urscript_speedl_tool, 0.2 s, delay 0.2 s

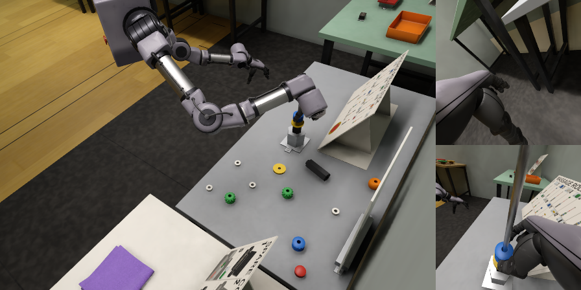R 239 839 906, -33 90 29, 73 5 68, 20, tips 16 22 124, 22 69 125, 5 45 63, -12 43 55, -28 40 50. L 133 1095 1507, 0 100 0, -93 0 -37, 96, tips 15 12 123, 26 -105 124, 5 -106 125, -16 -106 122, -40 -102 103. Base. Camera 1705, -6 73 68, 100 8 0

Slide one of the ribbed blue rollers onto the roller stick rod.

speedl(in_tool([-0.001, 0.000, 0.003, 0.00, 0.00, 0.00]), a=5) # right
rq_move(242) # right
set_thumb([-0.003, -0.009, 0.003]) # right
set_index([0.000, 0.009, -0.001]) # right
set_middle([0.000, 0.000, 0.000]) # right
set_ring([0.000, 0.000, 0.000]) # right
set_little([0.000, 0.000, 0.000]) # right
speedl(in_tool([0.000, 0.000, 0.000, 0.00, 0.00, 0.00]), a=5) # left
rq_move(0) # left
set_thumb([0.000, 0.000, 0.000]) # left
set_index([0.000, 0.000, 0.000]) # left
set_middle([0.000, 0.000, 0.000]) # left
set_ring([0.000, 0.000, 0.000]) # left
set_little([0.000, 0.000, 0.000]) # left
set_base([0.000, 0.000, 0.00])
